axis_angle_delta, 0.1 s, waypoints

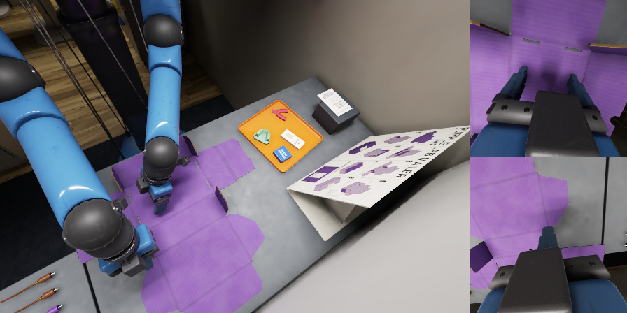R 666 -134 101, 24 0 -97, 0 -100 0, 0. L 494 -72 19, 0 -34 -94, -100 -1 0, 83. Base. Camera 764 -6 678, -36 30 -88, 52 85 8

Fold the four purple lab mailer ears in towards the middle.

right position: 0.1 0.0 -2.4; rotation: 0.25 0.97 0.01 0.3
left position: -0.2 0.1 -1.1; rotation: 0.42 0.78 -0.46 0.4; gripper: 8.4
